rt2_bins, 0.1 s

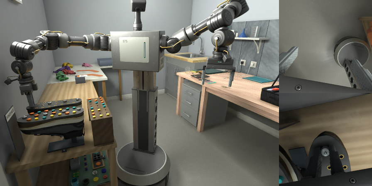R 627 -420 202, 0 0 -100, -75 -66 0, 16. L 366 516 328, 0 0 -100, 0 -100 0, 110. Base. Camera 1236 421 569, -89 -31 -34, -33 95 -1

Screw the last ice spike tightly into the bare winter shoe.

0 128 128 128 128 128 140 195 128 128 128 128 128 128 0 128 128 128
